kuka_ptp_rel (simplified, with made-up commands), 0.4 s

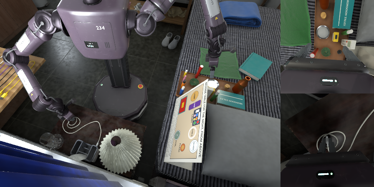R joints 27 56 -63 100 -64 -34 151, 349 -264 18, 0 0 -100, 56 83 0, 9. L joints 30 142 -98 116 -18 6 -30, 66 655 253, 7 28 -96, 97 -26 0, 110. Torso joints 507. Base. Camera 697 243 973, -51 -4 -86, -5 100 -1

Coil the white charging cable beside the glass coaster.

R: GRIP(20.3)
